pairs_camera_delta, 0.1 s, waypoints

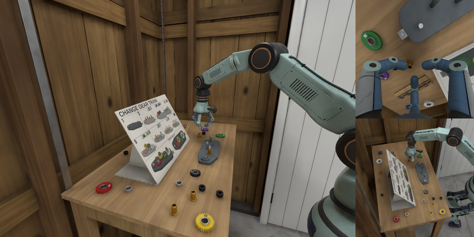R 137 49 954, 2 96 29, -99 5 -12, 33, tips 0 -24 132, 21 12 132, -22 12 132. Base. Camera 404, -2 -96 -29

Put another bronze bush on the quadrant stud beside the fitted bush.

position x=-2 y=+2 z=+33 rotation rx=+0.4 ry=+10.8 rz=+3.6 grip=+1 thumb thumb_x=+0 thumb_y=-1 thumb_z=+0 index index_x=+1 index_y=-1 index_z=+0 middle middle_x=+1 middle_y=+0 middle_z=+0
